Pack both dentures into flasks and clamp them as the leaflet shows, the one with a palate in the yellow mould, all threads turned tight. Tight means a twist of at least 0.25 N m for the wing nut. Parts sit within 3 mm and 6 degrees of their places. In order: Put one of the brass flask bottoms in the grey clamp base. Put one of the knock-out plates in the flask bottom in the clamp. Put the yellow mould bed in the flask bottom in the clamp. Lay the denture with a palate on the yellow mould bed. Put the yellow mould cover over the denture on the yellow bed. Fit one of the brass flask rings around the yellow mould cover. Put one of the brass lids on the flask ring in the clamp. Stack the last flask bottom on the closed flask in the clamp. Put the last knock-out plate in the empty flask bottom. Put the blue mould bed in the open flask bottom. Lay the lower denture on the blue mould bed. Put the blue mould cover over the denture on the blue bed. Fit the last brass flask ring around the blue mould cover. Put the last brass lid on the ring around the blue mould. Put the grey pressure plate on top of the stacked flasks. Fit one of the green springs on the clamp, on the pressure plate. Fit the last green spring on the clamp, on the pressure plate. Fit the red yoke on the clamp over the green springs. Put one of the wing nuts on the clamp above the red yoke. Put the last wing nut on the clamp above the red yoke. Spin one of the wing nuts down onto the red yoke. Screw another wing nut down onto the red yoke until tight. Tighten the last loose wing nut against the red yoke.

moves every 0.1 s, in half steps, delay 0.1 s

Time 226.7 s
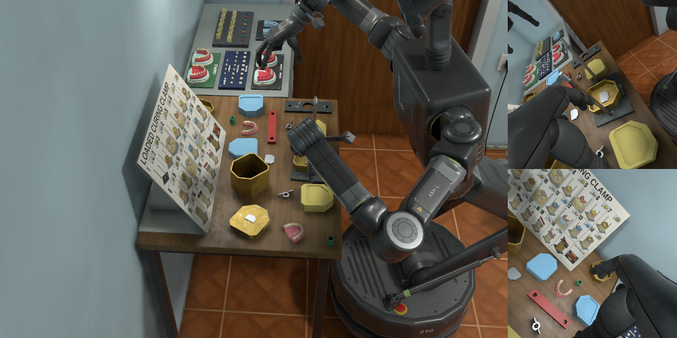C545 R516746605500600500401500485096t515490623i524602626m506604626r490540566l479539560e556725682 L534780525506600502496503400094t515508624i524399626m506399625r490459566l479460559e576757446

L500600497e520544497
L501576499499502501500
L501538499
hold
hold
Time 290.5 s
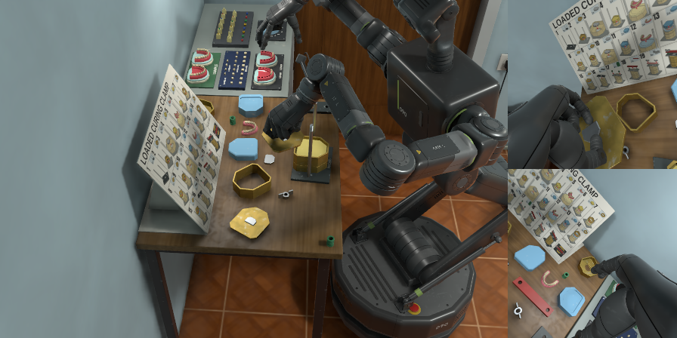C545 R516739621500600499402500480096t515490624i523603625m506604626r490541566l479539560e559735688 L519752538501600502595499530009t519471608i518438609m506455563r490457556l478458551e571719472

L570432586503546500500e504450530
L572450589503548500500e494474531
L568488584501546499500e487494530
L560530573501542499500e481514524
L539576546501528499500
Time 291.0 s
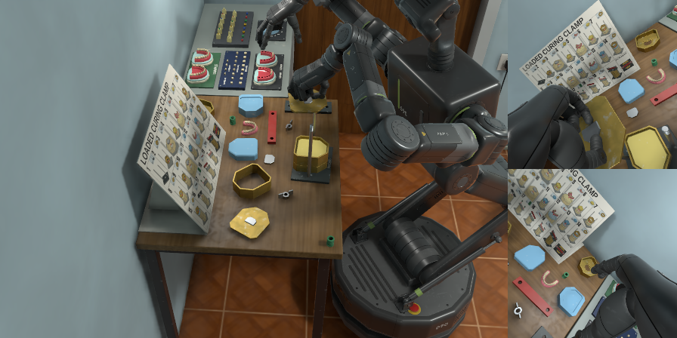C545 R516739621500600499402500480096t515490624i523603625m506604626r490541566l479539560e559735688 L535746559502600502600498491009t519471608i518438609m506455563r490457556l478458551e570714478

L521604521
L508624506500504500500
L504624501
L504612501
L504600501e490554498
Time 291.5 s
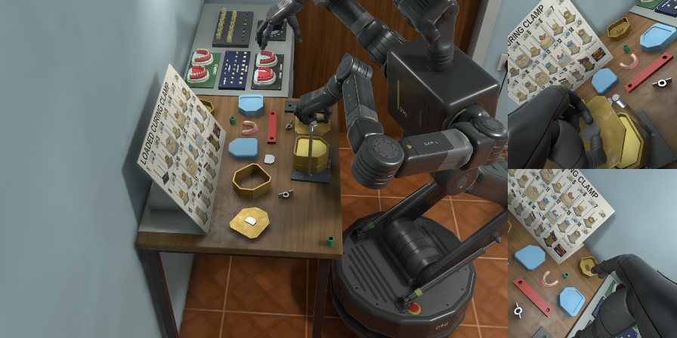C545 R516739621500600499402500480096t515490624i523603625m506604626r490541566l479539560e559735688 L537775562503600502599498484009t519471608i518438609m506455563r490457556l478458551e565730478

L503572500e494538500
L501550499e496528501
L503524497e497516500
Lt500478487e499504501
hold
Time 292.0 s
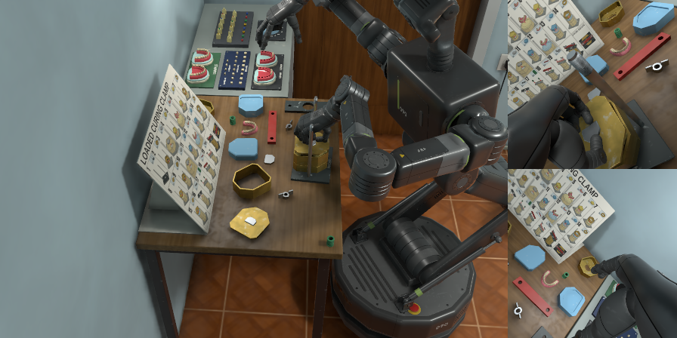C545 R516739621500600499402500480096t515490624i523603625m506604626r490541566l479539560e559735688 L538788562502600502599498484009t519471608i518438609m506455563r490457556l478458551e564737477

hold
hold
L503496500500504500500
L501498501501512499500
L501500501503514500500
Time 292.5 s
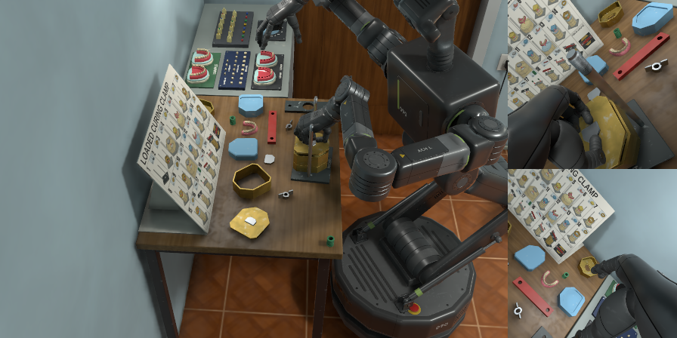C545 R516739621500600499402500480096t515490624i523603625m506604626r490541566l479539560e559735688 L538788563503600502598498481009t517471608i518438609m506455563r490457556l478458551e565737477

L503500500503510500500
L504502499
L503502500500500500500
L503502500
hold
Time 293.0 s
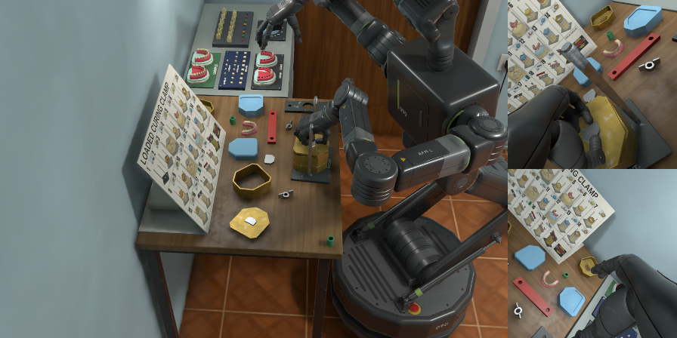C545 R516739621500600499402500480096t515490624i523603625m506604626r490541566l479539560e559735688 L538789563503600503597498477009t517471608i518438609m506455563r490457556l478458551e565738476

hold
L503494497
L503490497
L501490499
hold
hold
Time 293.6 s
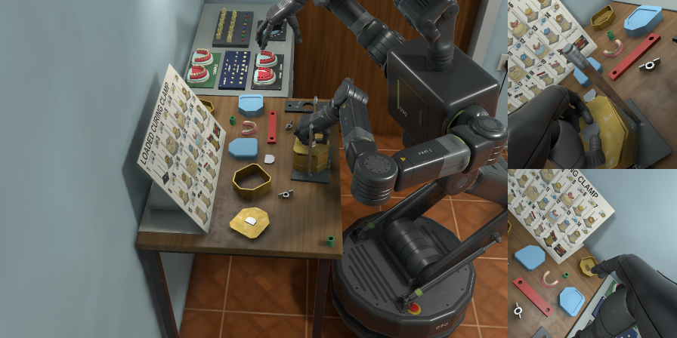C545 R516739621500600499402500480096t515490624i523603625m506604626r490541566l479539560e559735688 L538788563503600503597498477009t517471608i518438609m506455563r490457556l478458551e565738476

hold
L503496500497496500500
L501498501493490501500
L501500501493488501500
L501500501
L501500499499498501500
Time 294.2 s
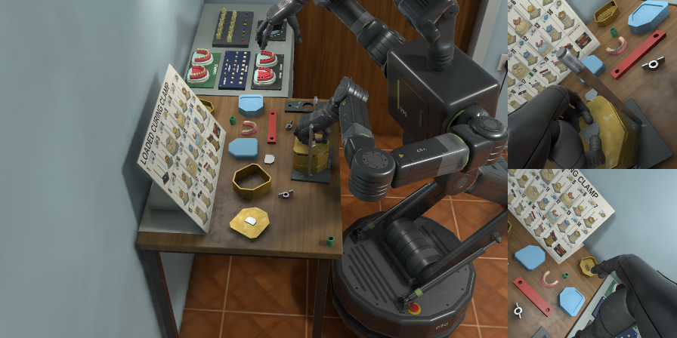C545 R516739621500600499402500480096t515490624i523603625m506604626r490541566l479539560e559735688 L538789563503600500598497483009t517471608i518438609m506455563r490457556l478458551e564737479

hold
hold
hold
hold
L503496497
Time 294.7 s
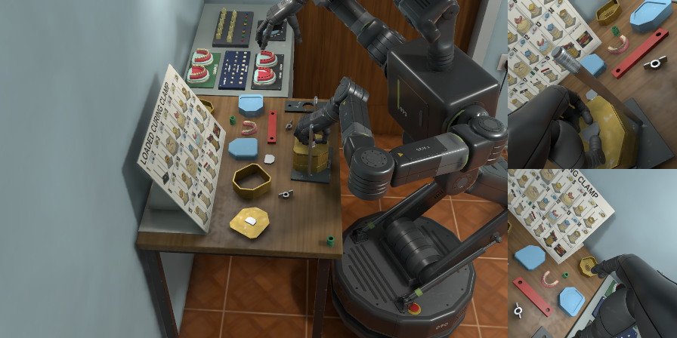C545 R516739621500600499402500480096t515490624i523603625m506604626r490541566l479539560e559735688 L538789563502600500599498483009t517471608i518438609m506455563r490457556l478458551e563737479

L503494497500498500500
L503496497
hold
L504498499
L504498499
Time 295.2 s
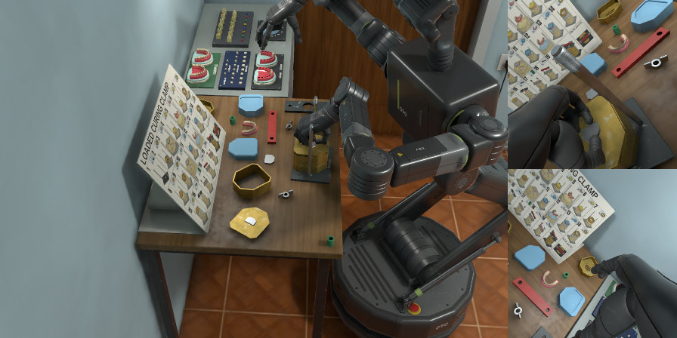C545 R516739621500600499402500480096t515490624i523603625m506604626r490541566l479539560e559735688 L538790563503600500599497484009t517471608i518438609m506455563r490457556l478458551e563737479

L503500500
L501500499
hold
hold
hold
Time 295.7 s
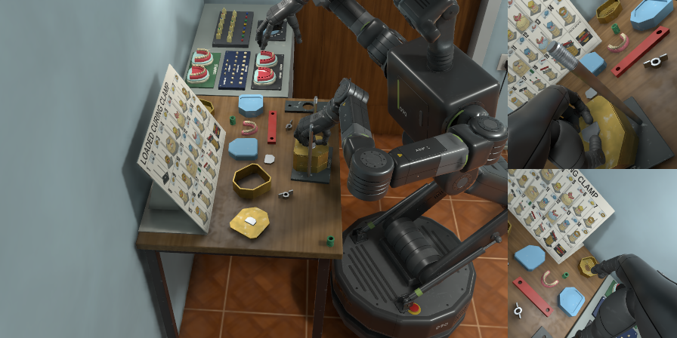C545 R516739621500600499402500480096t515490624i523603625m506604626r490541566l479539560e559735688 L538790563503600500599497484009t517471608i518438609m506455563r490457556l478458551e563738479

Rt500499500i500502499
Rt500493498i500509496m500505498r500499505l500500501
Rt500484492i499519489m499512493r498509529l501500515
Rt502479487i498523486m498521487r496543547l497521540
Rt501481486i498519485m498520486r496581534l490561539
Rt499489490i499511490r497578510l489584507
Rt499495495m499507495r502543494l491563486
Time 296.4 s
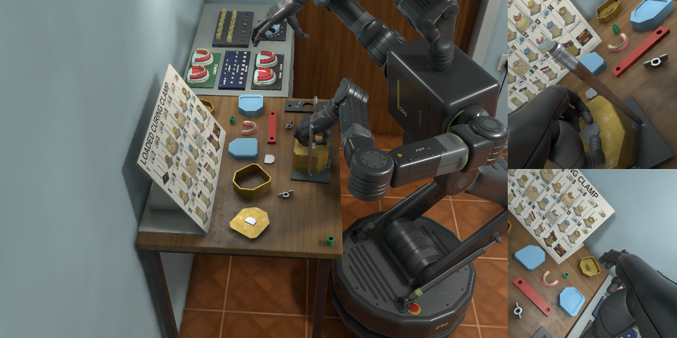C545 R516739621500600499402500480096t515465609i521628609m504628611r486612613l470595604e559735688 L538790563503600500599497484009t517471608i518438609m506455563r490457556l478458551e563738479

Rt497498498m500503498r502516493l499529481
Rt500499499r501508495l501508491
Rm500500499 L503498500t500488494i502511494
Lt500500499i500501500
Lt500501500i500499500
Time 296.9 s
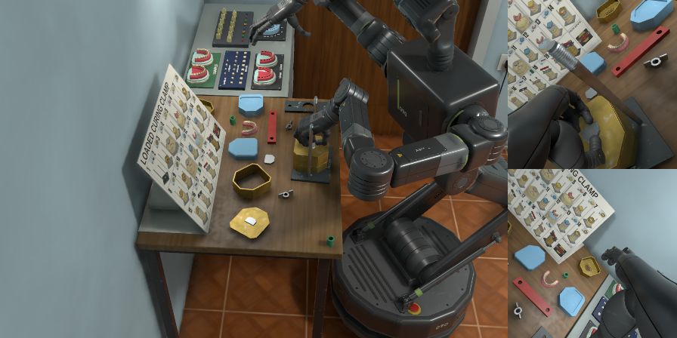C545 R516739621500600499402500480096t515464606i521630607m504630608r487631604l469624585e559735688 L538791563503600500599497484010t517471608i518438609m506455563r490457556l478458551e563738479

Lt500502500i500498500
Lt500503500i500497500
Lt500506499i499493499m500501504r500502504l500501503
Lt500504500i499493499m500502507
Lt500502499i499495499m500502507r500502507l501502506
Lm500500506r500500504l500501503
